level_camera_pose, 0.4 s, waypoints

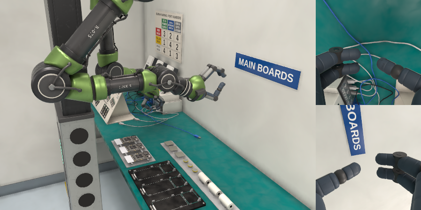R 236 295 972, 92 -20 35, -18 -98 -7, 21, tips 0 -20 129, 12 18 131, -12 19 131. L -20 649 1520, 14 98 13, -96 17 -22, 22, tips 0 20 129, 12 -19 130, -12 -19 130. Base. Camera 1557, 0 38 93, 100 0 0
R559574493592480535482402493021t500500500i500500500m500500500 L495662630514598513404517478022t500500500i500500500m500500500 B500500500

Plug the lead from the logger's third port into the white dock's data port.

Rt500499500 L467677652499600500426500433023m500501500
